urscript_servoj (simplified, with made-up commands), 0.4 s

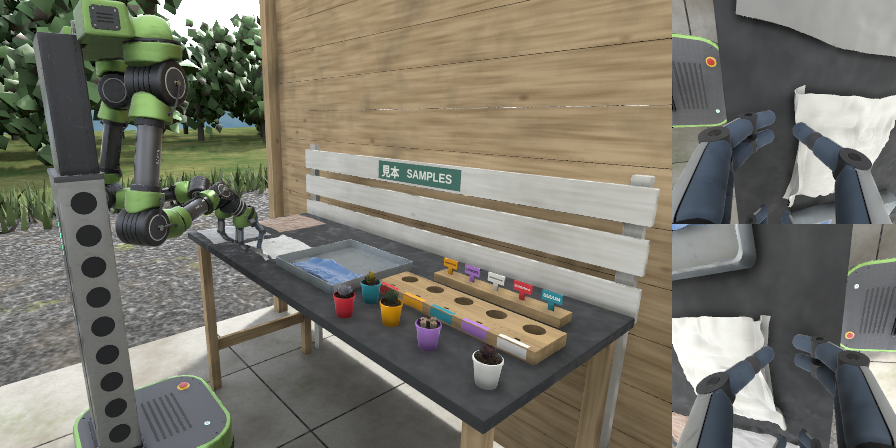R joints -36 -23 122 -34 -56 -137, 392 -84 853, 23 0 -97, -97 -1 -23, 21, tips 0 -20 146, 12 18 147, -12 18 147. L joints -36 -23 122 -34 -57 -136, 392 84 853, 24 0 -97, 97 0 24, 19, tips 0 19 145, 12 -18 147, -12 -18 147. Torso joints 654. Base. Camera -247 -1469 1320, 57 78 -25, 81 -59 -1
right: servoj([-0.6200, -0.3962, 2.1289, -0.5886, -0.9839, -2.3919])
right: rq_move(213)
right: set_thumb([0.000, -0.020, 0.146])
right: set_index([0.012, 0.018, 0.147])
right: set_middle([-0.012, 0.018, 0.147])
left: servoj([-0.6254, -0.3946, 2.1286, -0.5992, -0.9915, -2.3789])
left: rq_move(216)
left: set_thumb([0.000, 0.019, 0.145])
left: set_index([0.012, -0.018, 0.147])
left: set_middle([-0.012, -0.018, 0.147])
set_torso([0.654])
set_base([0.000, 0.000, 0.0000])

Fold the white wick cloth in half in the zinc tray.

right: servoj([-0.5325, -0.2774, 2.1715, -0.4378, -1.1362, -2.5938])
right: rq_move(165)
right: set_thumb([0.000, -0.033, 0.146])
right: set_index([0.012, 0.031, 0.147])
right: set_middle([-0.012, 0.032, 0.147])
left: servoj([-0.5329, -0.2769, 2.1736, -0.4393, -1.1434, -2.5837])
left: rq_move(164)
left: set_thumb([0.000, 0.033, 0.145])
left: set_index([0.012, -0.032, 0.147])
left: set_middle([-0.012, -0.032, 0.147])
